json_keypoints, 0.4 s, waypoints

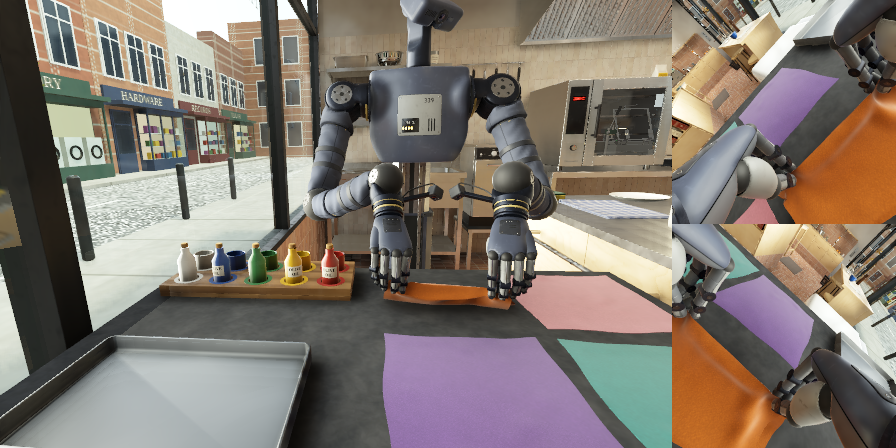R 551 -76 48, 0 0 -100, 100 9 0, 0, tips 15 37 125, 21 51 126, 4 49 126, -13 47 122, -28 49 109. L 566 100 49, 0 0 -100, -96 29 0, 0, tips 15 -38 126, 22 -51 126, 4 -50 126, -13 -47 122, -28 -48 109. Base. Camera 1192 -116 325, -97 -12 -23, -12 99 -2
{"right": {"points": [550.9, -76.2, 168.1, 541.3, -76.8, 48.1, 561.2, -75.0, 48.1], "thumb": [15.4, 36.8, 125.2], "index": [20.9, 51.0, 125.8], "middle": [4.4, 49.2, 126.2], "ring": [-12.9, 46.6, 121.6], "little": [-28.0, 49.1, 109.4]}, "left": {"points": [565.4, 100.9, 169.2, 556.3, 103.4, 49.2, 575.4, 97.6, 49.3], "thumb": [14.8, -37.8, 125.8], "index": [22.3, -51.3, 126.0], "middle": [4.0, -50.4, 126.2], "ring": [-12.9, -47.2, 122.0], "little": [-28.0, -48.5, 109.3]}, "base": [0.0, 0.0, 0.000]}

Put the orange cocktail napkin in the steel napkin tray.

{"right": {"points": [548.6, -76.0, 183.1, 538.8, -76.7, 63.1, 558.7, -74.9, 63.2], "thumb": [16.3, 50.7, 121.2], "index": [20.4, 43.2, 123.2], "middle": [4.4, 44.4, 123.9], "ring": [-12.8, 46.5, 121.5], "little": [-27.9, 49.0, 109.4]}, "left": {"points": [562.9, 101.7, 183.4, 553.5, 104.3, 63.4, 572.7, 98.4, 63.4], "thumb": [15.7, -54.2, 120.1], "index": [20.5, -41.1, 122.4], "middle": [4.4, -45.9, 123.9], "ring": [-12.9, -47.1, 122.0], "little": [-27.9, -48.5, 109.3]}}
